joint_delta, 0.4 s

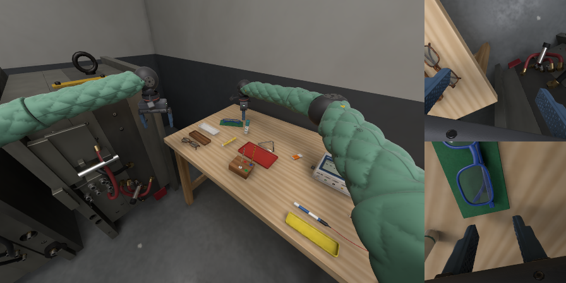R joints 91 28 -99 52 -90 88 -50, 1040 -317 859, -3 -12 -99, 96 -27 0, 45. L joints 90 46 -81 106 92 -98 61, 761 195 987, 0 0 -100, 0 100 0, 110. Torso joints 575. Camera 152 -7 1346, 78 -7 -62, -9 -100 0

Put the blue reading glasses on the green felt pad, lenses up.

R537521500517513532492565 L498500499500498502500500 T503
